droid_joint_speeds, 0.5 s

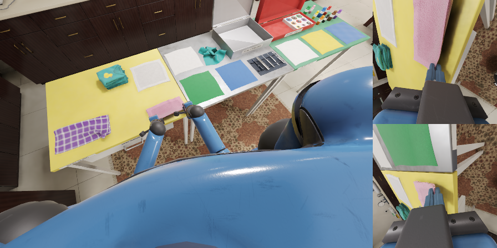R joints -8 -8 103 -1 -56 91, 511 -154 849, 64 8 -76, -76 -10 -65, 4. L joints -33 -4 100 -27 -66 -46, 485 52 850, 64 8 -76, -76 -9 -64, 4. Torso joints 718. Base. Camera 62 -19 1625, 40 -13 -91, -31 -95 0

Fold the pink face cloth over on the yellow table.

[-0.01, -0.06, 0.00, -0.02, 0.10, 0.01, 1.00, -0.04, -0.05, -0.01, -0.06, 0.07, 0.09, 0.99, 0.000, 0.000, 0.000, 0.000]
